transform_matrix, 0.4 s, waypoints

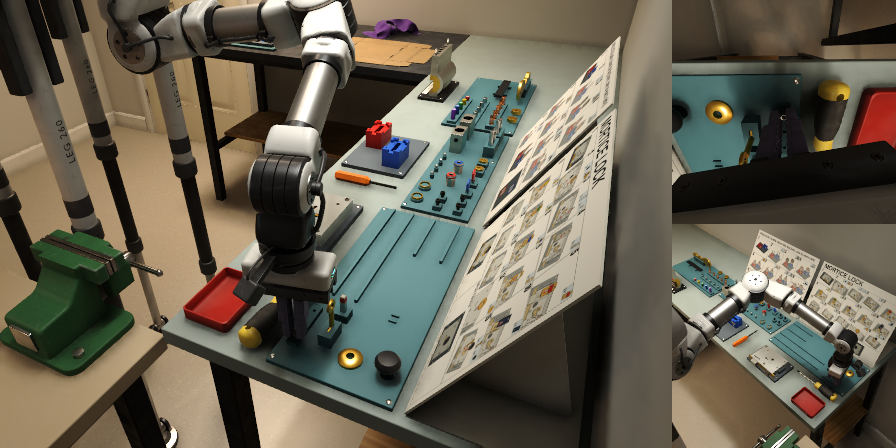R 700 -304 26, 0 0 -100, -98 -20 0, 8. Camera 967 -723 529, -36 75 -56, 91 42 -2
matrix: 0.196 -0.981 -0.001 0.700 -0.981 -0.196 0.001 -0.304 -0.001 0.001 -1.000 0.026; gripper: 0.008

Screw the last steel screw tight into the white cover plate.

matrix: 0.278 -0.961 0.000 0.692 -0.961 -0.278 -0.001 -0.286 0.001 0.000 -1.000 0.051; gripper: 0.000
